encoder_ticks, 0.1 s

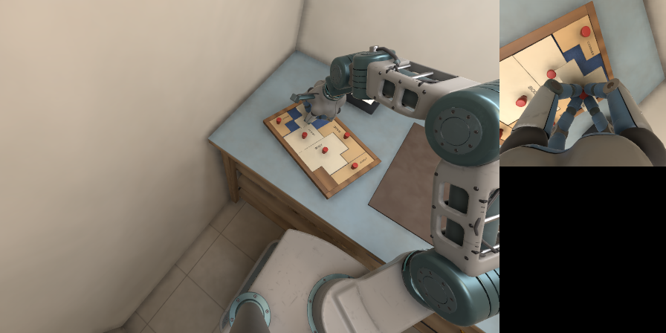R joints 31 -84 36 90 3 35 53, 526 323 90, 23 23 -95, 97 -5 22, 11, tips 0 -15 156, 17 0 157, 0 15 157, -14 0 156. Torso joints 576. Base. Camera -10 199 727, 35 25 -90, 58 -81 0
2397,1092,2461,3069,2084,2451,2647,11,0,-15,156,17,0,157,0,15,157,-14,0,156,576,0,0,2048

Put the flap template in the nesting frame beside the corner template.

2351,1115,2507,3033,2101,2444,2682,0,0,5,145,-15,0,135,0,-16,136,14,0,137,576,0,0,2048
